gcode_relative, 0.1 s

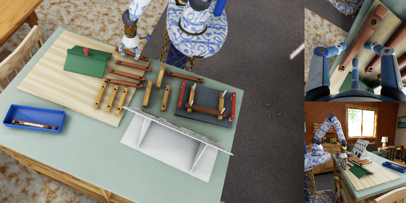R 221 -326 29, -5 2 -100, 95 -31 -5, 50, tips 0 -33 146, 29 17 147, -28 16 146. Base. Camera 1100 -248 1022, -51 4 -86, -4 100 7

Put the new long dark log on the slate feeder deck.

G91 G1 X0.0 Y0.0 Z0.0 A0.0 B0.0 C0.0 S50.0
